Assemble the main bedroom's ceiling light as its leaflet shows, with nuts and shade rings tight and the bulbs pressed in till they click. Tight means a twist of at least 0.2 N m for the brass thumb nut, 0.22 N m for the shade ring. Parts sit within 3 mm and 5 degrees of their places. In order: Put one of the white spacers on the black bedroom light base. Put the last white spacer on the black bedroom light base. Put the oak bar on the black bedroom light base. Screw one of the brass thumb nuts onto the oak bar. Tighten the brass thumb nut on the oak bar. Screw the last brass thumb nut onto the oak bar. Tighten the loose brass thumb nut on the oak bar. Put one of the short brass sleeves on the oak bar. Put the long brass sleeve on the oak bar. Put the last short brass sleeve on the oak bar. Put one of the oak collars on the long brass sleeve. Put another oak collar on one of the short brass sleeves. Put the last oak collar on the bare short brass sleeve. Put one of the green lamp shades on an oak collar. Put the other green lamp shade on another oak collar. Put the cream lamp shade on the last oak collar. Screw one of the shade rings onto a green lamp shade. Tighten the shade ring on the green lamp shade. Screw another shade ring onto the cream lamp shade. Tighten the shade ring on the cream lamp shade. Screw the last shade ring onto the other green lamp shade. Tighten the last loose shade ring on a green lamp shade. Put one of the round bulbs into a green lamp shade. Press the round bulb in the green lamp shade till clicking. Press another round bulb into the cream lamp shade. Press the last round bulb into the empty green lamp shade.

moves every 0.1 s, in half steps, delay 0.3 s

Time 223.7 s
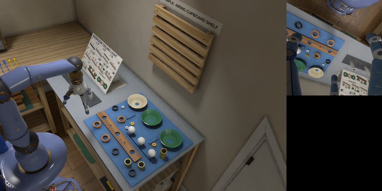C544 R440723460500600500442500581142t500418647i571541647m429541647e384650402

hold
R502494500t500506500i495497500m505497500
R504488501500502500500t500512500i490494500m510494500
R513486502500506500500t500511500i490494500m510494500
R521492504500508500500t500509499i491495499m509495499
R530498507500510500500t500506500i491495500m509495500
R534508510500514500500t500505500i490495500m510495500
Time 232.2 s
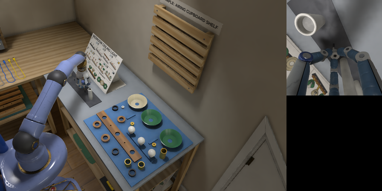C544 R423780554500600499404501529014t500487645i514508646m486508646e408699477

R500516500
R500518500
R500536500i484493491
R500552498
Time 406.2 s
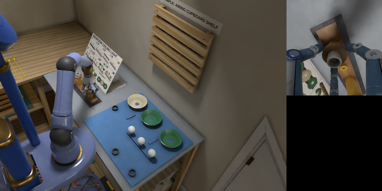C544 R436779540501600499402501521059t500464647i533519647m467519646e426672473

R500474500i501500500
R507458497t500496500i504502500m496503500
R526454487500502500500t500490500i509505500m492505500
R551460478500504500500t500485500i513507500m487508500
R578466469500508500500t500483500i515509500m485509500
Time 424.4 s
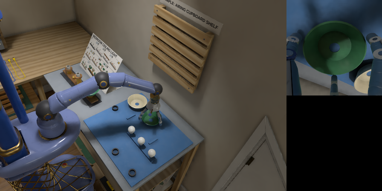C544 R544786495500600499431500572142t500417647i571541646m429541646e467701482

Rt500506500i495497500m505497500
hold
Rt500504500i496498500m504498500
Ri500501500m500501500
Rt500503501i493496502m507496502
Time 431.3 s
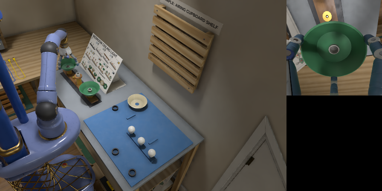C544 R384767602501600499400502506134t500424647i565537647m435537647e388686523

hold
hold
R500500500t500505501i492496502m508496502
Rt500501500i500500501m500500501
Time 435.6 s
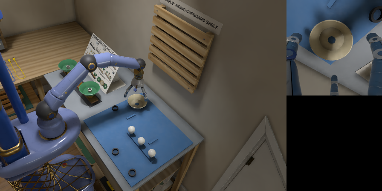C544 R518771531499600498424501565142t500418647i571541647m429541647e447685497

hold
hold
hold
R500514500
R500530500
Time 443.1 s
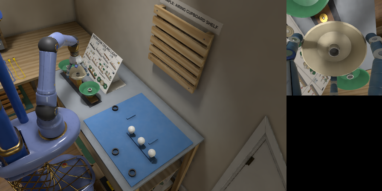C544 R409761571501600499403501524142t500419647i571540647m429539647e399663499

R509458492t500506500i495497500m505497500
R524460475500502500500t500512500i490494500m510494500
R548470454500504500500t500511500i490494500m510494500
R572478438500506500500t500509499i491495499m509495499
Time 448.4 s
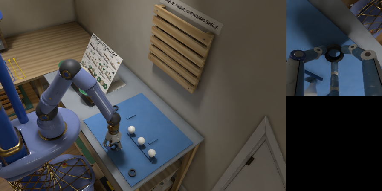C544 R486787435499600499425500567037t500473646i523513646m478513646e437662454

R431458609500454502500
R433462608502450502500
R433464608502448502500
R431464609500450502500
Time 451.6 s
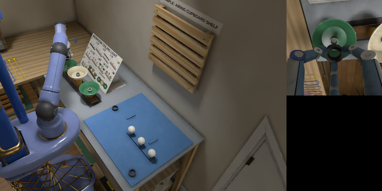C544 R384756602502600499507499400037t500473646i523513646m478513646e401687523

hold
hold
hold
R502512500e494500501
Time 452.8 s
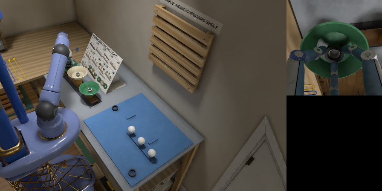C544 R384773602501600499507499400037t500473646i523513646m478513646e403690525

hold
R500502500500548500500t500517493i478488489m522486489
R500502500500598500500i477487488m522486488
R500502500500624500500
R500502500500626500500t500518492
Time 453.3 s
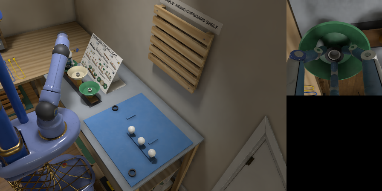C544 R384773602501600500504499400037t500474646i523513646m477514646e403690525

R500502500500626500500
R500502500500624500500
R500502500500624500500
R500502500500626500500
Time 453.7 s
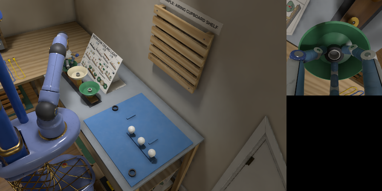C544 R384773602501600500427501432037t500474646i523513646m478514646e399689525

R500502500500626500500
R500502500500626500500
R500502502500624500500
R500502502500624500500
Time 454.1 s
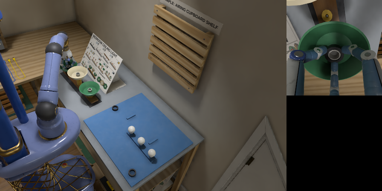C544 R384773602501600500401501515037t500474645i523513646m478514646e394688524

R500502500500624500500i476489488m521485488
R500502500502626500500e469500498
R500502500502624500500
R500502500500624500500
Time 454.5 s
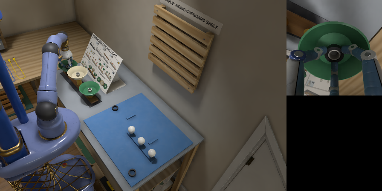C544 R384773602501600499450501587037t500474646i523513646m478514646e389688524

R500502500500624500500
R500502500500624500500
R500502500502624500500
R500502500502624500500
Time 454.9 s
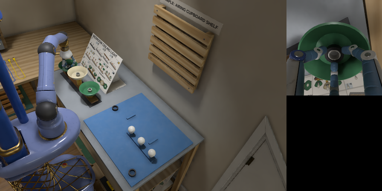C544 R384773602501600499537500593036t500474646i523513646m477513646e384688524

R500502500500624500500
R500502500500624500500
R500502500500626500500e469510500
R500502500500624500500
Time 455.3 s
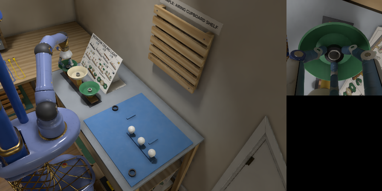C544 R384773602501600500596499530037t500474645i523514646m477513646e379689523

R500502500500624500500
R500502498500624498500
R500502498500624498500
R500502500500616500500t500514495i482491492m517489492
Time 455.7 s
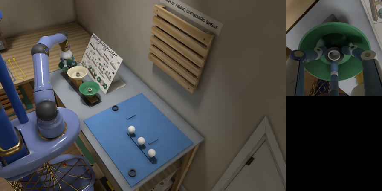C544 R384773602501600500582499443036t500474645i522514646m477513646e374691523

R500502500500574500500t500505498i494497498m506496498
R500502500500528500500t500499500i500501500m499500500
Rt500499500i501501500m499500500
Rt500498500i501501500m499500500
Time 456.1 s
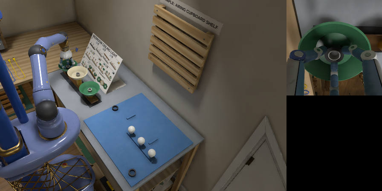C544 R383773602501600500513500401037t500473646i523514646m477513646e370693523

Rt500498500i501501500m499501500
Rt500497500i502501500m498501500
Rt500498500i502501500m498501500
Ri502501500m497501500
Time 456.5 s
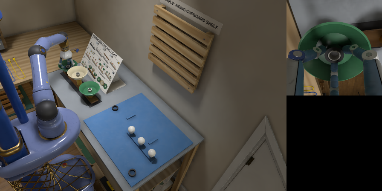C544 R383774602501600500508500400042t500471646i525515646m475514646e369693523

Rt500499500i502501500
R500498498500492500500t500498500i502501500m498501500
R500498498500452500500
R500498500500408500500t500499500
R502498502500382500500t500499501e515494501
R502500500500378500500
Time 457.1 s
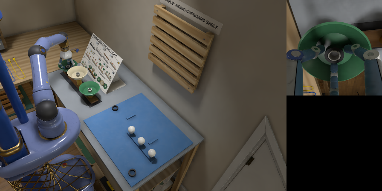C544 R383774602501600500510500401048t500468646i528517646m472516646e369693523

R500500500500378500500
R500498500500378500500
R500498500500378500500
R500500500500380500500
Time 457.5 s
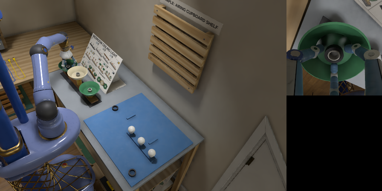C544 R384773602501600500568499427050t500467646i528517646m471516646e372692523

R500498500500380500500
R500498500500380500500
R502498500498378500500
R502500500498378500500
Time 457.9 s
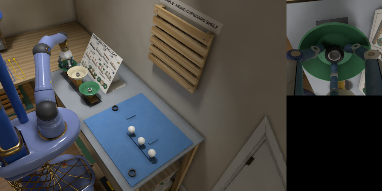C544 R384774602501600500598499517051t500466647i528517646m471516646e377690523

R500500500500378500500
R498498500500378500500
R500498500500380500500e518498501
R502500500498378500500
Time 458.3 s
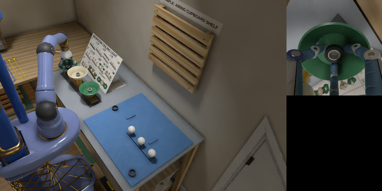C544 R384773602501600499559500581051t500466647i528517646m471516646e383688524

R500500498498380500500
R500498500500380500500
R500498500500380500500
R502500500500378500500
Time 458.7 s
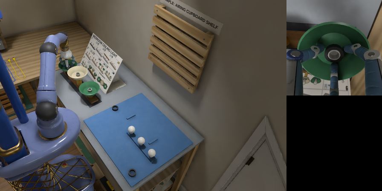C544 R384774602502600500475500597051t500466647i528517646m471516646e387688524

R500500500500376500500
R500500500500378500500
R500498500500378500500
R500498500500380500500e517504503
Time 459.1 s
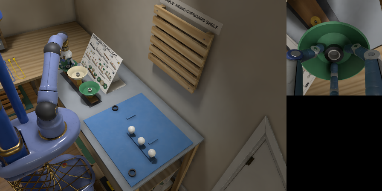C544 R384774602501600500405501532051t500466647i528517646m471516646e393688524

R500498500500378500500
R500500498500378498500t500503500i499499500m502499500
R502500500500378500500t500505500i497498500m504498500
R500500500500386500500t500505500
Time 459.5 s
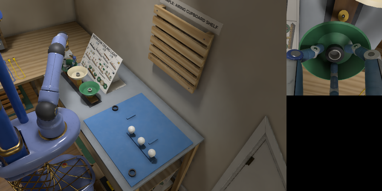C544 R384773602501600500415501447051t500466647i528517646m471516646e397689525

R500498500500428500500i497498501m503498500
R500498500500472500500t500503499i498498499m503498499
Rt500509497i490494496m511494496
Rt500515494i483490492m518490492
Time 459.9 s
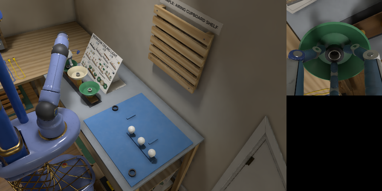C544 R384774602501600500485500401044t500471647i526516646m474515646e402690525

Rt500515494i481489492m520489491
Ri483490493m518489492
Rt500512495i484491493m517490492
Rt500511496i486492494m515491493
Rt500510497i487493495m514492495
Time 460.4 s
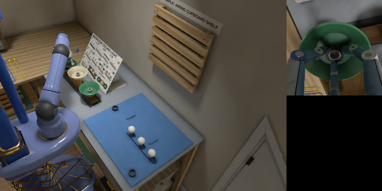C544 R384774602501600500497500400037t500474646i524514646m477513646e402691526

R502498498t500509497i488493496m513493495
Ri489494496m512493495
Rt500508497i490495496m511494495
Rt500506498i493496497m509495497
Rt500505498i494497498m507496497
R500498500500526500500t500504499i495498499m506497498
R500498500500574500500
R500498500500610500500t500506498i494497498m508496497
R502500500500622500500t500505498m507496497
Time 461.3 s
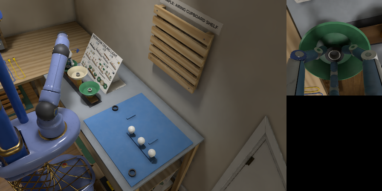C544 R384774602501600500497500400038t500474646i524514646m476513646e403690525

R502500500500624500500i494498498m506497498
R500500498500624500500t500504499i495499498m505497498
R500498498500624500500i494498498m506496498
R500498500500624500500t500505498i493497497m507495497
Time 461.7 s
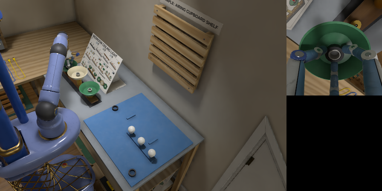C544 R384773602501600500435500424038t500474646i524513646m476514646e399689525

R500500500500624500500t500506498e469496498
R500500500500622500500i493497498
R500498500500624500500t500506498i491497497m508494497
R500498500500622500500t500508497i490496496m509494496
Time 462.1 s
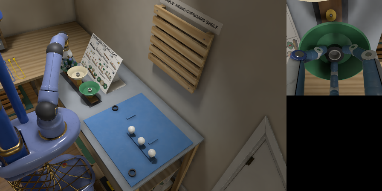C544 R384773602501600499400501504038t500474646i524514646m476514646e395688524

R498500500502624500500
R500500500502624500500i490496497
R500498500500624500500
R500498500500624500500t500509497i489496497m511493496
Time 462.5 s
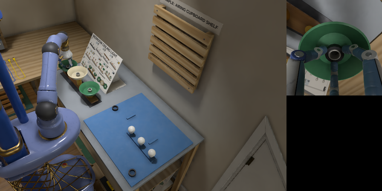C544 R384773602501600499431501573038t500474646i524514646m477514646e389688524

R500500500500624500500i489496496
R500500500502622500500t500508497m510494496
R500500502500624500500i491496497m509495496
R500498500500624500500t500507498i492497498m508495497
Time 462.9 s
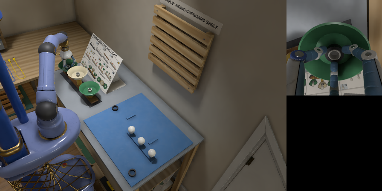C544 R384773602501600499514501599038t500474646i524513646m477513646e384688524

R502500500500624500500t500506498i493497498e469510498
R502500500502624498500m508496497
R500500500500624498500t500506498i493498498m507496498
R502500500500622500500t500505498i494499498m506497498
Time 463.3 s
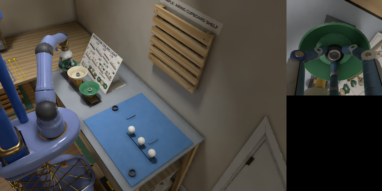C544 R384773602501600499586500551038t500474646i524514646m476513646e379689523

R502500500500622500500i495499498
R502500500500626500500t500504499m505497498
R500500500500626498500t500505498m506497497
R502500500500624498500t500507497i492497497m509495496
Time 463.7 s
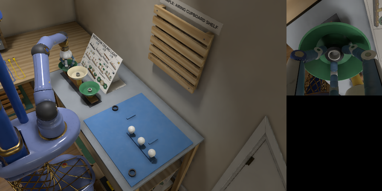C544 R383773602501600499589499455038t500473646i524514646m476513646e374691523

R500500498500596500500t500504499i496498499m505497499
R502498498502548500500t500499500i500500501m500500501
Ri501501500m499501500
Rt500498500i501501500m498501500
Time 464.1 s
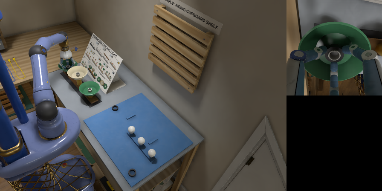C544 R383773602501600499519499402038t500474646i524514646m476513646e370694523

R500500500t500498500i502502500m498501500
Rt500497500i503502500m498502500
Rt500497500m497502500
Rt500497500i502501500
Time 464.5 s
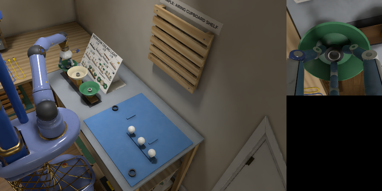C544 R384773602501600500498500400043t500471646i525515646m474514647e369694523

hold
Ri501500500
R500500500500474500500
R500500500500428500500
R502498500498392500500
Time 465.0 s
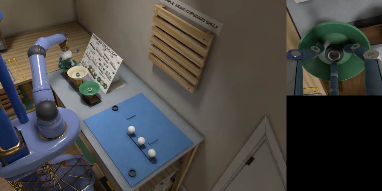C544 R383773602501600500498500400049t500467646i528516646m471516647e369694523

R500498500498380500500e516492501
R500500500500378500500
R500500500500378500500
R502498500500378500500
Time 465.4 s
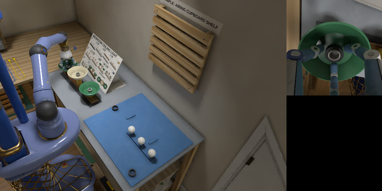C544 R384773602501600499552499414050t500467646i528516646m471516647e371693523

R500498500500378500500
R500500498500378500500
R500500500500380500500
R502498500498378500500
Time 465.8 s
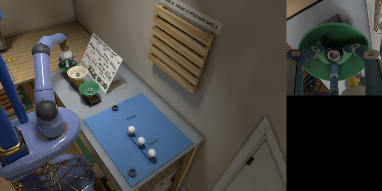C544 R384773602502600500599498485050t500467646i528516646m471516647e375690523

R500498500498378500500
R500500500498380500500e518498501
R500500500500378500500
R500500500500378500500
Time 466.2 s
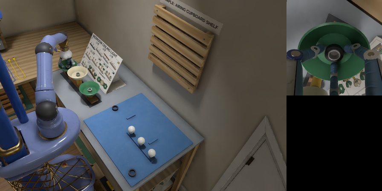C544 R384773602502600500574499567050t500467646i528516646m471516647e380689523

R502498500498378500500
R500498500498378500500
R500500500498378500500
R500500500500378500500
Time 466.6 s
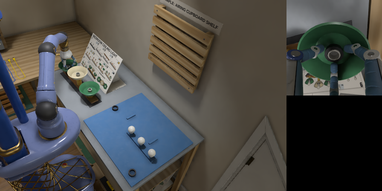C544 R384774602502600500495500600050t500467646i528516646m471516647e385688523

R500500500500378500500
R500498500500378500500
R500500498498378500500e518502501
R500500498498378500500
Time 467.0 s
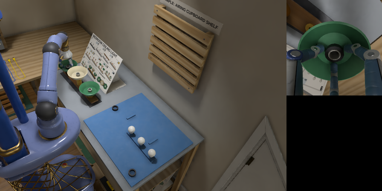C544 R384774602502600500420501560050t500467646i528516646m471516647e390688524

R500500500500378500500
R502500500500378500500
R500500500500380500500
R500500500500378500500t500505500i496498500m504498500
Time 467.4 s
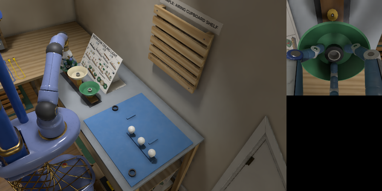C544 R384774602501600499403501475050t500467646i528516646m471516647e395688525

R500500500500378500500
R500498500500404500500m504498500
R500498500500452500500t500502499i497498499m504498499
Rt500509497i488493496m513493495
